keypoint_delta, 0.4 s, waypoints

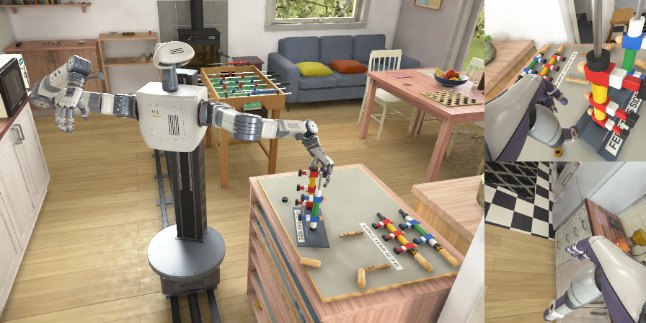R -632 576 1299, 0 100 0, -19 0 -98, 96, tips 15 -12 123, 21 106 124, 4 106 125, -13 107 122, -28 104 102. L 323 783 1224, -16 92 -35, -82 8 57, 26, tips 15 -18 124, 15 -75 126, 6 -43 74, -10 -40 66, -22 -39 60. Base. Camera 932, 1 49 87, 100 -2 0

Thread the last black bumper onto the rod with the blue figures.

R500500500 L400588566487498516473503513t500500500m500500500r500500500l500500500 B500500500
